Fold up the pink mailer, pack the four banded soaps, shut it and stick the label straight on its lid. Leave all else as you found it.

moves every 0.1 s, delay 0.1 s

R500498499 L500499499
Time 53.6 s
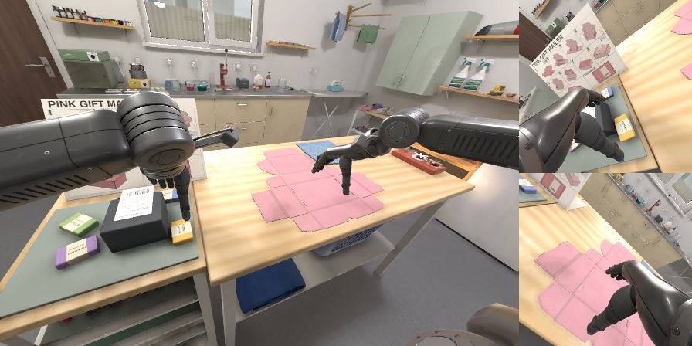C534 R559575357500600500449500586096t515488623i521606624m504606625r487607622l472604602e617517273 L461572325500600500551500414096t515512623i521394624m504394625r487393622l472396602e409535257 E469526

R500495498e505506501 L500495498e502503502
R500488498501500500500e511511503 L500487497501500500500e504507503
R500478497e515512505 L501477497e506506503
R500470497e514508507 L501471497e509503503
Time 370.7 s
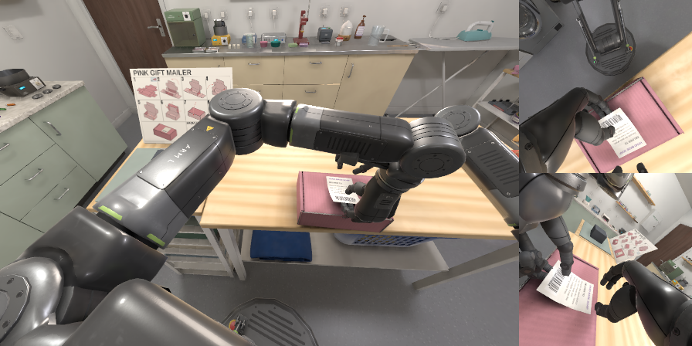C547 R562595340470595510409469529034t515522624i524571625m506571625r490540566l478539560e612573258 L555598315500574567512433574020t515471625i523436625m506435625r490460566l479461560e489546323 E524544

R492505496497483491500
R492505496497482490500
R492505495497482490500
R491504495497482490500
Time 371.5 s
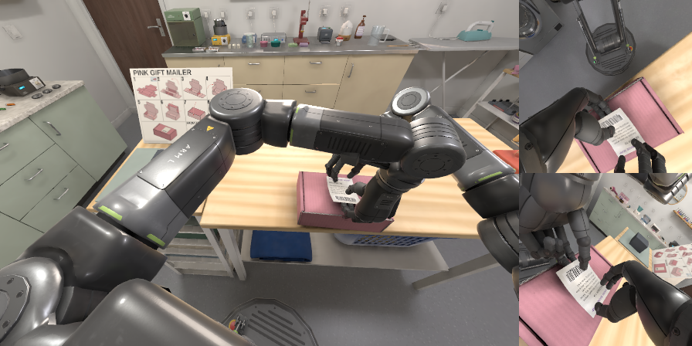C547 R558600336495600493402494484034t515522624i524571625m506571625r490540566l478539560e598565272 L555598315500574567512433574020t515471625i524436625m506435625r490460566l479461560e489546323 E524544

R499515498
hold
Li499500500
R499506500t500502500i500499500m500498499r500500499
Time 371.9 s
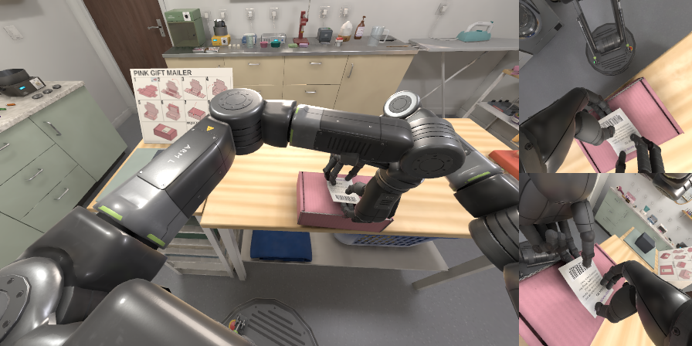C547 R558603336497600493402496481034t515523624i524571625m506571625r490540566l478539560e596566274 L555598315500574567512433574020t515471625i524436625m506435625r490460566l479461560e489546323 E524544

R499498500t501507499i500497500m500496499r500500497l501500498
R499490500t501512498i499494499m500494498e500493501
R498488499r500500497l501501497
R498490496t499494501i500503500m500504501r500500502l500500501
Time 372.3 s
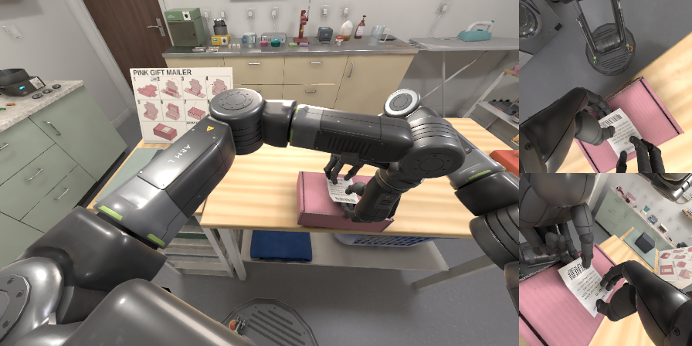C547 R558602336497600493402496481025t516528623i523569625m506568624r490540564l479539558e596565274 L555598315500574567512434574020t515471625i523436625m506435625r490460566l479461560e489546323 E524544

R497496483t499490502i501505501r500500502
R496498472
R497503475r500500501
R498509487
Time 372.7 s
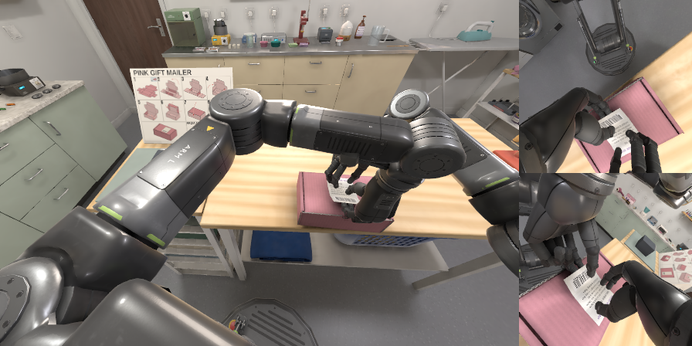C547 R557600330497600493402496481033t515523624i524571625m506571625r490540565l478539559e601566270 L555598315500574567512433574020t515471625i523436625m506435625r490460566l479461560e489546323 E524544

R498513497 Li501499501
R499514500
R499509500 Li501500500
hold
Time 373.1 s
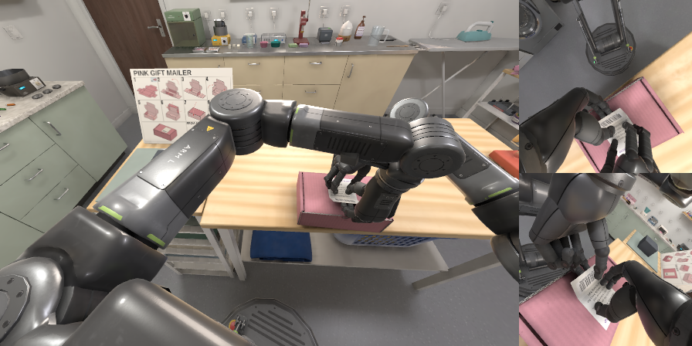C547 R557603329497600493402495481033t516523624i524571625m506572625r490540566l478539559e603569268 L556598315500574567511433574020t515471625i524435626m506435625r490460566l479461560e489546323 E524544

Rt499499501
hold
Li499500500
Rt499498501
Rt498498501
L499498498
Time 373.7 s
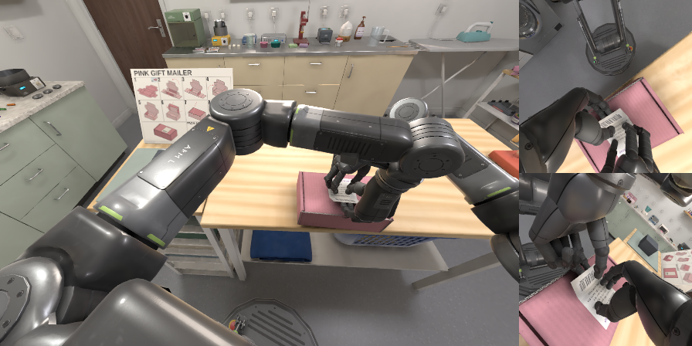C547 R557603329498600493402496481033t516524624i524571625m506572625r490540566l478539559e603569269 L556598315500574567512433574020t515471625i524436626m506435625r490460566l479461560e489546323 E524544

Rt498497501 L499497495
L499496493
L498495492
Rt497497501 L498495492
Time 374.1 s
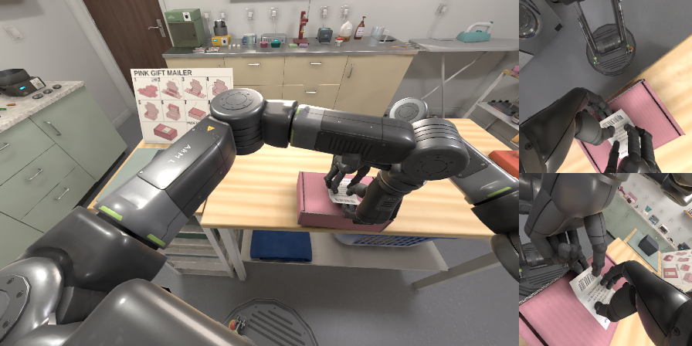C547 R557603329498600493402496481033t516523624i524571625m506572625r490540566l478539559e603569269 L556598314500574567512433574020t515471625i523436626m506435625r490460566l479461560e490546323 E524544

L498495492
Rt497496501 L498496493
L499497496
L499498499
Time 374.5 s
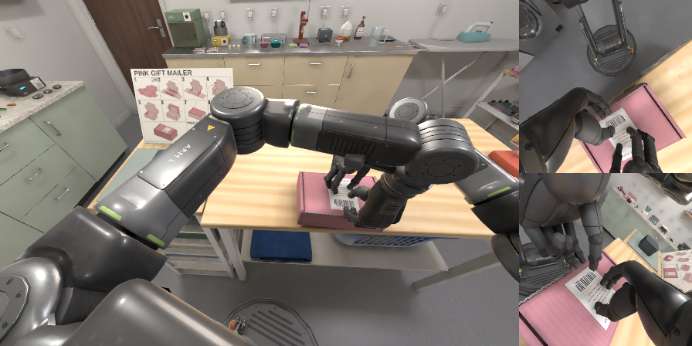C547 R557603329498600493402496481033t516523625i524571625m506572625r490540566l478539559e603569269 L555596311500574567512433574020t515471625i523436626m506435625r490460566l479461560e490545323 E524544

hold
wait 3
Rt497496500 L499500501
Rt496496500 Le499496500
hold
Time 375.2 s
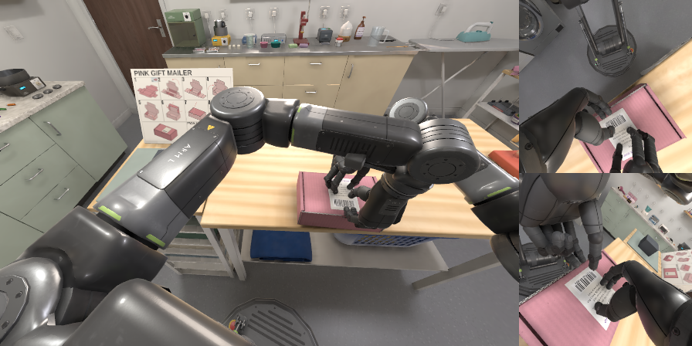C547 R557603329498600493402496481033t516523624i524571625m506572625r490540566l478539559e603569269 L555596311500574567512433574020t515471625i523436626m506435625r490460566l479461560e490545323 E524544

Rt496496501
hold
hold
Rt496495501 L487487490500496500500
R499507500 L474477481500492500500
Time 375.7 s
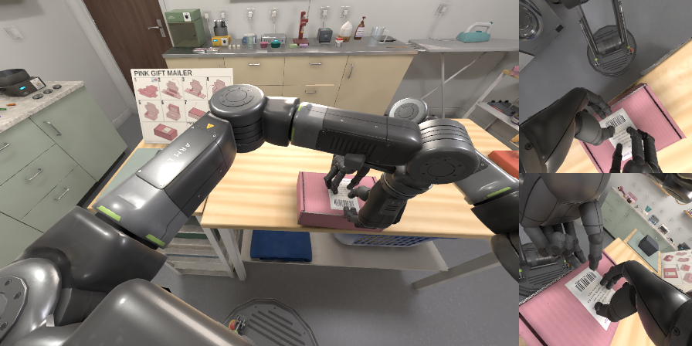C547 R557603329498600493402496481034t515523624i524571625m506572625r490540566l478539559e603569269 L555596311500574567511433574020t515471625i523436626m506435625r490460566l479461560e490544323 E524544

R500498500499499501500 L462473482500487500500
R500489499 L458479492500483500500
R500487500500499501500 L457483500500480500500e469486511
R499490500t501501499 L457484502500479500500e464475509
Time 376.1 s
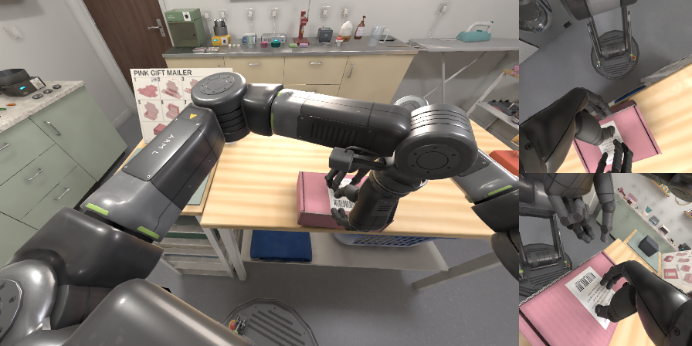C547 R557601328497600492402496481038t512519625i524571625m506572625r490540566l478539559e603568268 L541588305489574566498433574020t515471625i523436626m506435625r490460566l479461560e483540325 E524544

R499496505502503500500t503504499 L457484501500478500500e464475507
R500498511503508500500 L457484501500478500500e463482506
R501498516504511499500e501495501 L458485502500479500500e463490506
R501500516503510499500t501501500 L458485503500479501500e462491505
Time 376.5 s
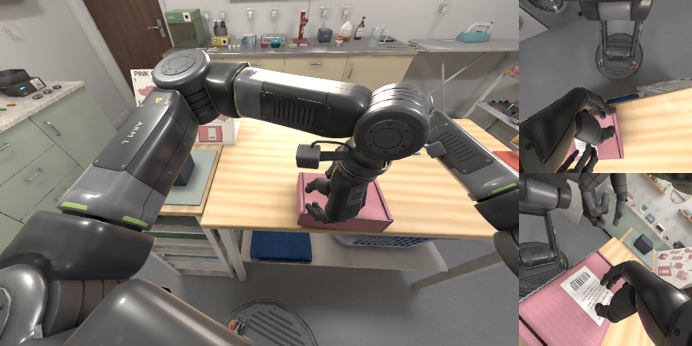C547 R558600331497600495401496486035t514522624i524571625m506572625r490540566l478539559e603567269 L525582306471574561478433571020t515471625i523436626m506435625r490460566l479461560e470532328 E524544

R501502511503507499500 L458484503500479501500
R500509504 L458485502500479501500
R500513499 L457485502500479500500
R500513499 L460486502500480500500
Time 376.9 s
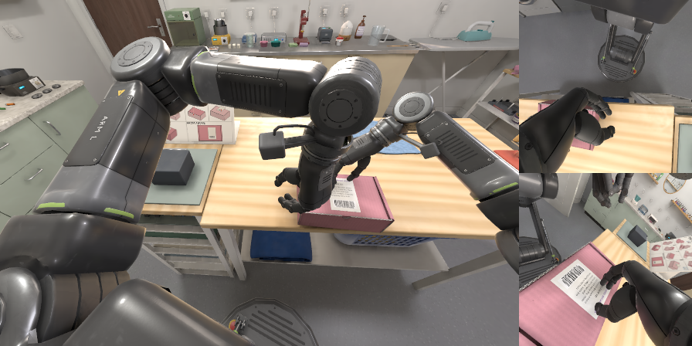C547 R558601335497600498400497494034t515522624i524571625m506572625r490540566l478539559e603566268 L511577306458574552462433564020t515471625i523436626m506435625r490460566l479461560e455528329 E524544

R499509499 L473490502500487500500
R499506499 L488495501
R500497499 L498499500500499501500
R501489499
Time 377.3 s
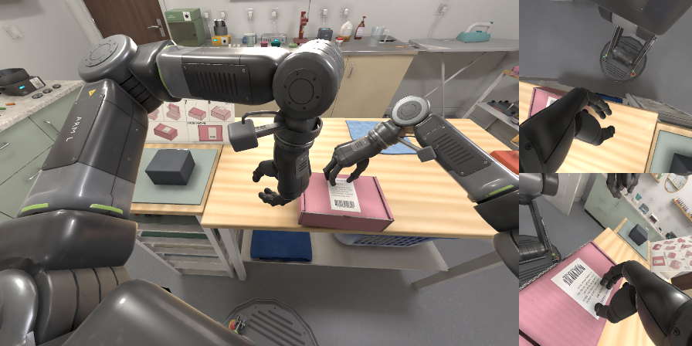C547 R558603335498600499400498494035t515521624i524571625m506572625r490540566l478539559e604567269 L500573307449574544451433556020t515471625i523436626m506435625r490460566l479461560e444527330 E524544

R500487499
R499490496 L500499498500500500500
R497496480500505500500
R496498463500509500500e530508469
